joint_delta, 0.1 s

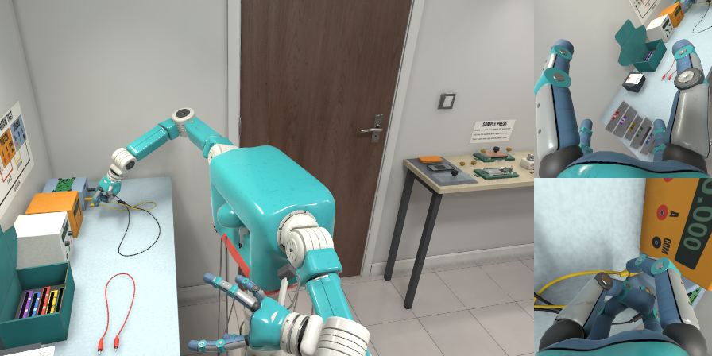R joints 21 98 -34 110 69 -49 93, 455 -540 64, 50 -12 -86, 42 -83 36, 0, tips 0 18 94, 14 0 121, 0 14 121, 19 0 71. L joints 11 62 56 102 -55 90 -109, 340 473 395, 58 -80 -15, -79 -60 13, 126, tips 0 73 123, 73 0 123, 0 -73 123, -73 0 123. Torso joints 401. Base. Camera 513 950 914, -41 -78 -46, -89 45 4

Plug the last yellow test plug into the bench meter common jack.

R518454492490463472514501t500505492i479500486m500479486r498500508 L500500500500500500500500 B500500500
